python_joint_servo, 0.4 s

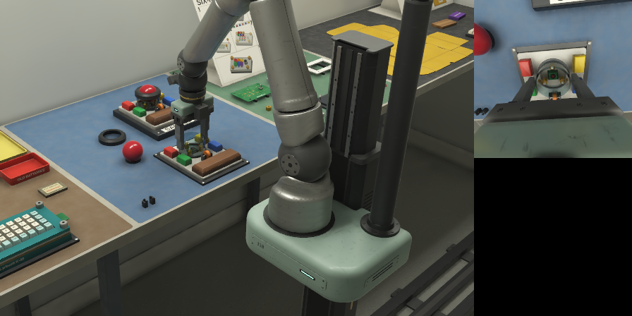R joints 84 16 -9 126 4 38 -7, 21 -395 48, 0 -1 -100, -100 -1 0, 74. Torso joints 446. Base. Camera 1028 763 883, -62 -61 -50, -71 70 3
arm.servo_j([1.475, 0.283, -0.163, 2.194, 0.077, 0.663, -0.127])
arm.gripper.move(0.074)
torso.move(0.446)
base.move(0.000, 0.000, 0.000)

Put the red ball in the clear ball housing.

arm.servo_j([1.472, 0.267, -0.166, 2.188, 0.072, 0.686, -0.124])
